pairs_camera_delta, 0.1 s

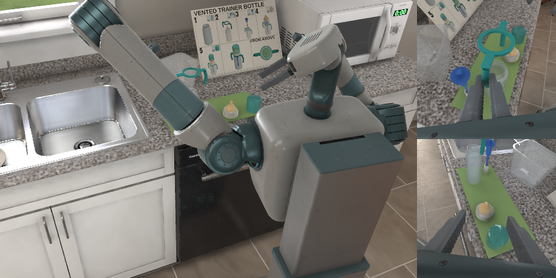R 206 -218 1626, -78 46 43, 5 -63 78, 76. L -116 -189 1558, 50 16 85, 77 37 -53, 11. Base. Camera 1008, 3 -78 -62

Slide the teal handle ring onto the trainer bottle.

R: position x=+0 y=+0 z=+0 rotation rx=-0.1 ry=+0.0 rz=+0.0 | L: position x=+0 y=+2 z=+2 rotation rx=+0.0 ry=+0.1 rz=+0.0 grip=-11 | base forward=+0 left=+0 turn_left=+0.0
